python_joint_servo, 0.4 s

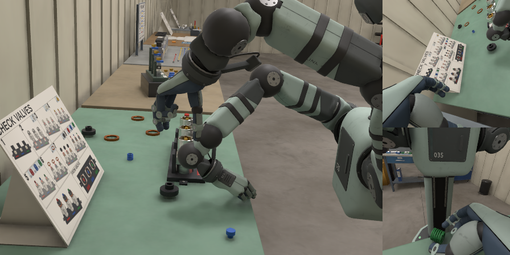R joints 120 -12 28 78 18 -96 -114, 361 -62 19, -40 -59 -70, -83 56 -1, 20, tips 12 17 104, 13 62 105, 5 36 62, -8 34 55. L joints 162 36 28 65 59 -62 -90, 504 348 315, -1 0 -100, -82 57 1, 66, tips 13 0 105, 20 -79 106, 5 -78 106, -8 -34 55. Torso joints 621. Base. Camera 409 1093 547, 10 -95 -29, -99 -12 5
right.servo_j([2.096, -0.215, 0.497, 1.356, 0.319, -1.673, -1.997])
right.gripper.move(0.020)
right.move_thumb(0.012, 0.017, 0.104)
right.move_index(0.013, 0.062, 0.105)
right.move_middle(0.005, 0.036, 0.062)
right.move_ring(-0.008, 0.034, 0.055)
left.servo_j([2.826, 0.620, 0.490, 1.136, 1.030, -1.074, -1.567])
left.gripper.move(0.066)
left.move_thumb(0.013, 0.000, 0.105)
left.move_index(0.020, -0.079, 0.106)
left.move_middle(0.005, -0.078, 0.106)
left.move_ring(-0.008, -0.034, 0.055)
torso.move(0.621)
base.move(0.000, 0.000, 0.000)

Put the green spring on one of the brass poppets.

right.servo_j([2.096, -0.209, 0.495, 1.375, 0.318, -1.655, -1.998])
right.gripper.move(0.015)
right.move_thumb(0.012, 0.020, 0.104)
right.move_index(0.013, 0.057, 0.105)
